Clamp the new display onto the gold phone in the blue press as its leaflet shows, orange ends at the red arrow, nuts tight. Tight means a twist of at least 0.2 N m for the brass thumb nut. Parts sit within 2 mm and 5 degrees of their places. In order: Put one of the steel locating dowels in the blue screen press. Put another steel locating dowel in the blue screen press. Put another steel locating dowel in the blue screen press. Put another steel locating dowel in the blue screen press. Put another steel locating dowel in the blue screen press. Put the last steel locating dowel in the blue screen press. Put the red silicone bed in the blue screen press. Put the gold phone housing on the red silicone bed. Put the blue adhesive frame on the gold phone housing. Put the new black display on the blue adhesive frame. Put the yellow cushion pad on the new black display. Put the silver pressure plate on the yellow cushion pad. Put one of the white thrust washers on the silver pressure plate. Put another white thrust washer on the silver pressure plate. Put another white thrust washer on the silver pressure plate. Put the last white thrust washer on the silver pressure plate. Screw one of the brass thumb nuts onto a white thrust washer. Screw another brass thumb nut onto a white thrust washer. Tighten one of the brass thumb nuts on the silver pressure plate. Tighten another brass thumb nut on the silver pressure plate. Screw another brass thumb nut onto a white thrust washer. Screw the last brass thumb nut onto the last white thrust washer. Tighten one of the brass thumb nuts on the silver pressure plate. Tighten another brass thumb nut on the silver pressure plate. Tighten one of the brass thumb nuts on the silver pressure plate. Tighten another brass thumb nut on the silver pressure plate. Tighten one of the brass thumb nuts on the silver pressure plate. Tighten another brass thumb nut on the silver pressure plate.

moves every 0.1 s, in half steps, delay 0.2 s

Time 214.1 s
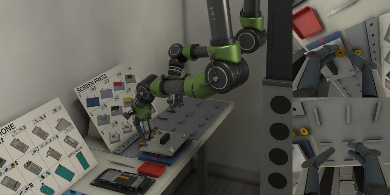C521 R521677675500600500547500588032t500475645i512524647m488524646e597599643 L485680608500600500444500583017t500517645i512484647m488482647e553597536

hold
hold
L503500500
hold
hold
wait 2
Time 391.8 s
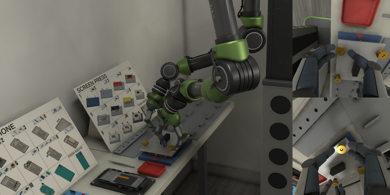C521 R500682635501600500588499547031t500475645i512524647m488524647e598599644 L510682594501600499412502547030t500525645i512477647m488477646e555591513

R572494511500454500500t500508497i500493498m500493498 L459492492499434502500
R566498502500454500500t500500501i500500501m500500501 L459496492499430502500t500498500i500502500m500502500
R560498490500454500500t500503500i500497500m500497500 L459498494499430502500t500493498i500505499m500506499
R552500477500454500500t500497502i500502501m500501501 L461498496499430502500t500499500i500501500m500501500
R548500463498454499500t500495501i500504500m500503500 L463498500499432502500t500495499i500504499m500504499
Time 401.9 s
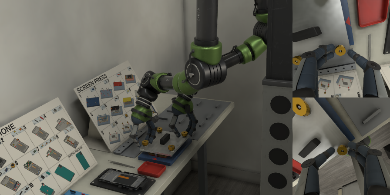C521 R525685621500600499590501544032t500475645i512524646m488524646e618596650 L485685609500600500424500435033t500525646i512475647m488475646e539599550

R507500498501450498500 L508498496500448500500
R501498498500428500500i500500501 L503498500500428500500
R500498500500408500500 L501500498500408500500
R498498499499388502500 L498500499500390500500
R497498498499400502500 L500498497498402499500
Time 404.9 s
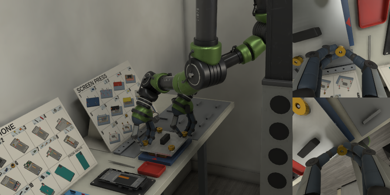C521 R525685621500600499590500544014t500483645i512513646m488516646e618596651 L485685608499600500424499435014t500517644i512482647m488489645e540599550

R502498497500500500500 L502498497500500500500
hold
Li500524490m500510496
Rt500523489i500485494m500481492
R501498498500500500500 L501498498
hold
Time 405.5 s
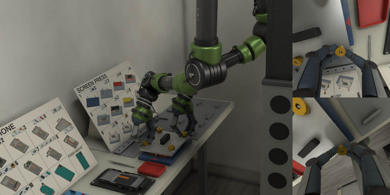C521 R525685621500600500590500545014t500484645i512514646m488517646e618596650 L485685608499600500424500435014t500516644i512482647m488489645e540599550

hold
hold
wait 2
L501498498
hold
hold
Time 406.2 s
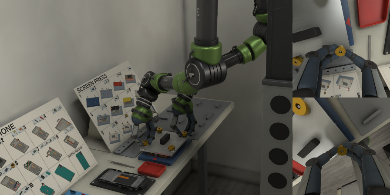C521 R525685621500600500589500545016t500483645i512514646m488518646e617596650 L485685608499600500424500434015t500517645i512481648m488488646e539599550

Rt500512495i500492497m500490496 Lt500489496i500513495m500505498
Rt500499500i500499500m500499500 Lt500501500i500501500m500500501
Rt500498500i500501500m500501500 Lt500502500i500499500m500498500
R501500498t500498500i500502500m500502500 Lt500503500i500498500m500497500
R501500498t500497500i500504500m500503500 Lt500503500i500497500m500496500
Rt500494500i500509500m500506500 Lt500506500i500494499m500490500
Ri500510500m500507500 Li500496499m500488500
Rt500496500i500506500m500503500 Lm500491500
Ri500502500 Lt500502501m500496501
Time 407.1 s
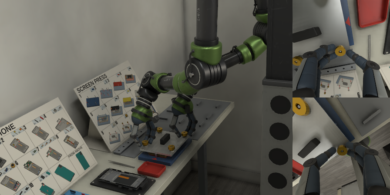C521 R525685621500600500590500545030t500476645i512523647m488524647e617596650 L485685608499600500424499435029t500524645i512475647m488479646e539599551

Li500501500
R503498500 L504500498
R507498498500502500500 L510498497m500501500
R508498499500488500500 L511498496500486500500
R507498498500460500500 L510498497500460500500
R503498500502434501500 L504498498501434498500
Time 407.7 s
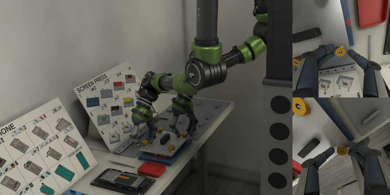C521 R525685621500600500590500544033t500475645i512525647m488525647e618596650 L485685608499600500424499435033t500526646i512476647m488475647e539599550

R500500500500416500500 L501498498501416498500
R498500499499396502500 L500500500500396500500
R498498496497390500500 L500500500500392500500
R498496496498420503500 L500498500498422499500
R500496497499458502500 L501498498498460499500
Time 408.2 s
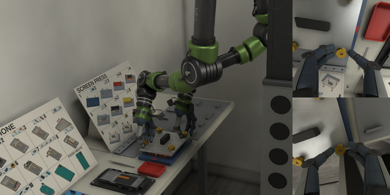C521 R526685621500600501553499585033t500475645i512525647m488525647e613597646 L486685608499600501471501404033t500526646i512476647m488475647e534598558

hold
hold
hold
R500500500t500501500i500498500m500499500 Lt500498500i500502500m500502500
R498502499t500505500i500495500m500495500 L500500497t500495500i500505500m500506500
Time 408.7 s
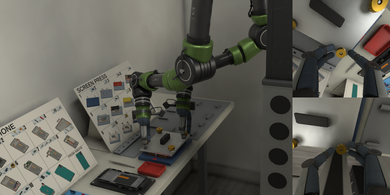C521 R526685621499600500528500596033t500475645i512525647m488525647e611597646 L486685608499600500497500400033t500526646i512476647m488475647e533598560

Ri500495500 Lt500495500i500505500
Rt500504500i500495500m500495500 Lt500495500i500505500m500506500
Rt500504500i500495500m500495500 Lt500495500i500505500m500506500
R503498500500504500500t500504500i500495500m500495500 L504498498500504500500t500495500i500505500m500506500
R503498500500524500500t500499500i500495500m500495500 L503498500500522500500t500500499i500505500m500501500
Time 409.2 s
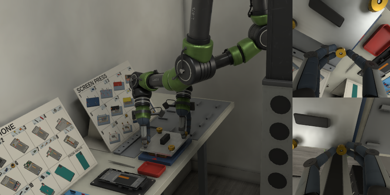C521 R525685621500600500528500596024t500479645i512520647m488520647e611597646 L486685608500600500497500400023t500521646i512481647m488481647e533598560

R503498500500546500500t500501500i500499500m500499500 L503500500500546500500t500495498i500503499m500505498
R501500498500562500500t500510497i500494498m500494498 L503500500500562500500t500486494i500509496m500512495
R502500497500568500500t500519492i500488495m500488495 L501498498500568500500t500478491i500515494m500518493
R503500500500570500500t500525489i500483493m500483493 L501498498500570500500t500476489i500516493m500519492
R504500501500570500500t500522490i500483493 L503498500502570501500i500516493
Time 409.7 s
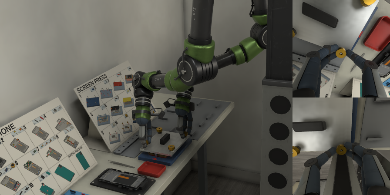C521 R525685621500600500553500585017t500481645i512516647m488516647e614597647 L486685608500600500471500404016t500518645i512485646m488484647e535598557

R506498499500570500500t500522490m500482493 L503498500502570501500
R506498499500566500500 L504498501499568502500
R504498498500548503500 L507498498499548502500i500517493m500516493
L508498496499526502500
L508498496500510500500i500519492m500513494
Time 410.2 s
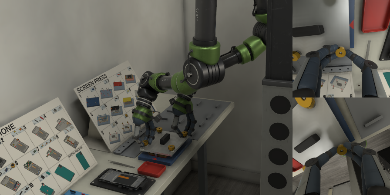C521 R525685621501600500585499553015t500483645i512514646m488516646e617596650 L485685608500600500432500427014t500517645i512484646m488487646e539599551

hold
hold
Ri500487494m500481492
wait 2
R502498497
hold
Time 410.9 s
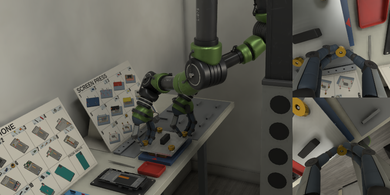C521 R525685621500600500590500543014t500483645i512513646m488516647e618596651 L485685608499600500424499435015t500517645i512484646m488487646e540599550

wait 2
Rt500513495i500492497m500488496
Rt500502499i500499499m500498499
Rt500499500i500501500m500501500
Rt500498500i500502500m500502500
Rt500497500i500503500m500503500
Rt500494500i500508500m500506500
Rt500493501i500509500m500506500
R503500500t500497501i500508500
Rt500499500i500503500m500501499
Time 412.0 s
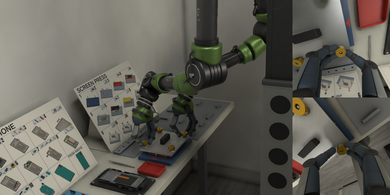C521 R525685621500600500590500543029t500476645i512521646m488523647e618596651 L485685608499600500424500435015t500517645i512484646m488487646e540599550

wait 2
R504498498 Lt500478490i500520491
R507498498500490500500
R507498498500466500500
R504498498500442500500
R501498498500424500500
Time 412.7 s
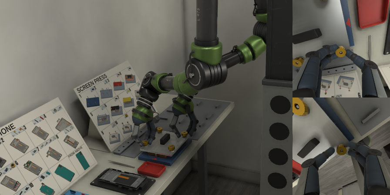C521 R526685621500600500589500546032t500475645i512525646m488524646e618596650 L485685608499600500424500435015t500517645i512484646m488487646e540599550

R500498497500402500500
R500498497499386502500
R500498497497408500500
R500498497497448500500
hold
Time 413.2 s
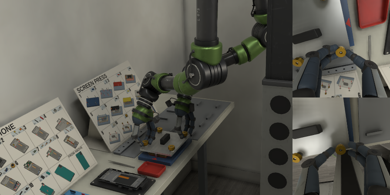C521 R526685621500600501550499586032t500475645i512525646m488524646e614597647 L485685608499600500424499435015t500517645i512484646m488487646e540599550

hold
hold
L508498496
Rt500504500i500496500m500496500
hold
Rt500504500i500496500m500496500
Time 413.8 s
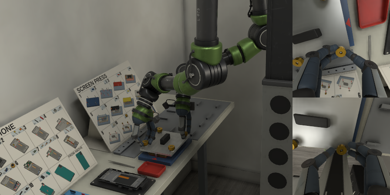C521 R526685621500600500530500596032t500475645i512525646m488524646e611597646 L485685608499600500424500435015t500517645i512484646m488487646e540599550

Rt500504500i500496500m500496500
Rt500504500i500496500m500496500
Rt500504500i500496500m500496500
Rt500499500i500496500m500496500
Ri500496500m500501500
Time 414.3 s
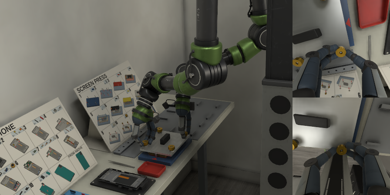C521 R525685621500600500530500596021t500480645i512519646m488518646e611597646 L485685608499600500424500435015t500517645i512484646m488487646e540599550

Rt500504499i500498500m500498500
Rt500514495i500493497m500492497 Li500520491m500513495
Rt500518493i500488495m500487495
hold
R503498500500510500500t500516493i500488495m500488495
R503498500500532500500
R504498501500552500500m500488496
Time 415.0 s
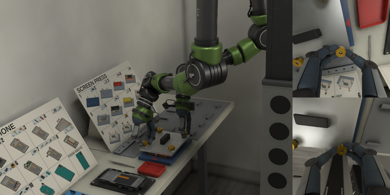C521 R525685621500600500531500595016t500483645i512515646m488516646e611597646 L485685608499600500424500435015t500517645i512484646m488486646e540599550

R504498501500564503500t500517493i500487495m500487495
R504498501502568501500t500520491i500485494m500485494
R507498500500570500500t500521490i500485494m500483493
R508498499500570500500i500487494
R510498497500570500500i500489495m500482493
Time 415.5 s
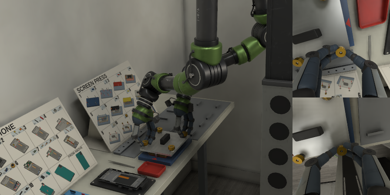C521 R525685621500600500564500577014t500483644i512513645m488516646e615597647 L485685608499600500424500435015t500517645i512484646m488486646e540599549

R511498496499560502500m500481492
R510498493499538502500i500493497m500479492
hold
hold
hold
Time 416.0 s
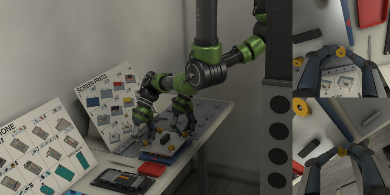C521 R525685622499600500589500545013t500484644i512509645m488518647e618596651 L485685608499600500424499435015t500517645i512484646m488486646e540599549

hold
R502498497500500500500 L502498497
Rm500478491
hold
hold
R501498498500500500500t500519492i500494497m500477490 L501498498
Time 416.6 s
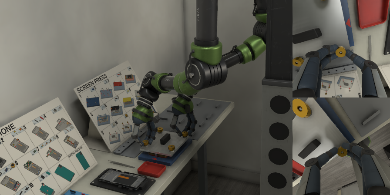C521 R525685622499600500589500545013t500484644i512509644m488519647e618596651 L485685608499600500424500436015t500517645i512484646m488486646e540599549

hold
hold
hold
hold
R501500498500500500500
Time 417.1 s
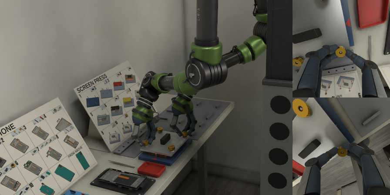C521 R525685622500600500589500545012t500484644i512509644m488519647e618596650 L485685608500600500424500435015t500517645i512484646m488486646e540599550

Ri500495498m500476489
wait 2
Rt500511496i500497499m500484495 Lt500487495i500513495m500508497
Rt500502500i500499500m500497500 Lt500498499i500502499m500501499
Rt500499500i500501500m500501500 Lt500501500i500499500m500499500
Rt500498500i500502500m500502500 Lt500502500i500498500m500498500
Rt500497499i500503499m500503499 Lt500503500i500497500m500497500
Rt500494500i500509500m500505500 Lt500506500i500494500m500492500
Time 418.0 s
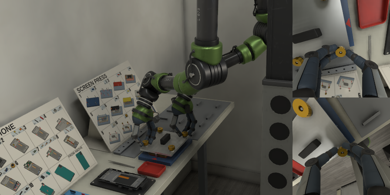C521 R525685622500600500589500545016t500482644i512511645m488522647e617596650 L485685608500600500424500435020t500519645i512481647m488484647e540599550

Rt500493501i500513501m500504500 Lt500506500m500491500
Rt500495501i500512502m500501500 Lt500503500m500494500
Ri500506501
Rt500499501i500502501
R504498498 Lt500500501
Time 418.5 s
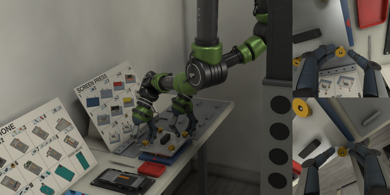C521 R525685622500600500589500545032t500475645i512524646m488525647e617596650 L485685608500600500424500436032t500525645i512476647m488475647e540599550

R505498496500502500500 L504500498
R509498494498494499500 L505498496500490500500
R506498495498468499500 L505498496500464500500
R504498498500442500500 L504498498502440501500
R501498498500428500500 L501498498500428500500
R498498499499446502500 L501500498500446500500
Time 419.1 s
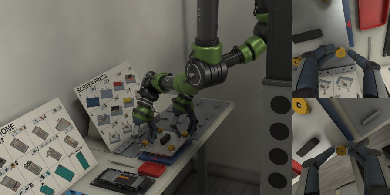C521 R526685621500600500587500550033t500475646i512524647m488525647e618596650 L486685608500600500428500431033t500525646i512476647m488475647e539599550

R500498497499470502500
hold
R501500498
hold
hold
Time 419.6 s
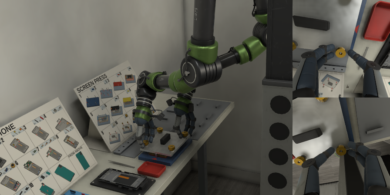C521 R526685621500600500565500576033t500475646i512524647m488525647e616596648 L486685608499600500455500411033t500525646i512476647m488475647e537598555

R501500498t500505500i500495500m500495500 Lt500494500i500505500m500505500
R501500496
Rt500505500i500495500m500495500 Lt500494500i500505500m500505500
Rt500505500i500495500m500495500 Lt500494500i500505500m500505500
Rt500505500i500495500m500495500 Lt500499500i500505500m500505500
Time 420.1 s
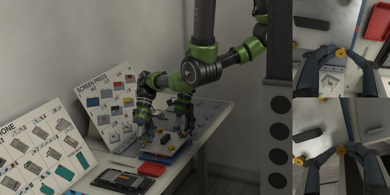C521 R526685621500600500565500576026t500478646i512521647m488522647e616596648 L486685608499600500455500411025t500521646i512479647m488478647e536598555

R503498500500502500500t500500499i500495500m500495500 L503500500500502500500i500505500m500505500
R503500500500520500500t500502500i500499500m500499500 L503500500500520500500t500493498i500503499m500503499
R503500500500542500500t500511496i500494497m500493497 L503500500500542500500t500484493i500509496m500509496
R504500498500558500500t500520492i500488495m500487495 L501498498500556500500t500476489i500514494m500515494
R504498498500560500500t500525488i500484493m500482492 L503498500500560500500t500474487i500516493m500517493
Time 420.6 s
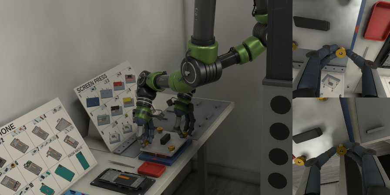C521 R526685621500600500568500574019t500480646i512516647m488517647e616596648 L486685608499600500453500412019t500519646i512484647m488483647e537598555

R504498498500542500500 L503498500500544500500t500476488
Rt500523489 L506498499t500477489i500517493
hold
Rt500522490
hold
